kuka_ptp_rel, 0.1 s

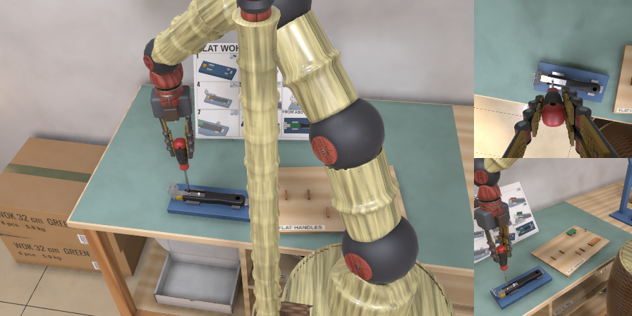R joints -52 25 6 100 0 50 -140, 391 463 212, 0 -1 -100, 21 -98 1, 31. Torso joints 145. Camera -504 127 1080, 70 15 -70, 15 -99 -6

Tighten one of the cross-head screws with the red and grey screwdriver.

PTP_REL {A1 -0.05, A2 -0.08, A3 0.10, A4 0.19, A5 0.00, A6 -0.22, A7 0.05}
GRIP(0.0)
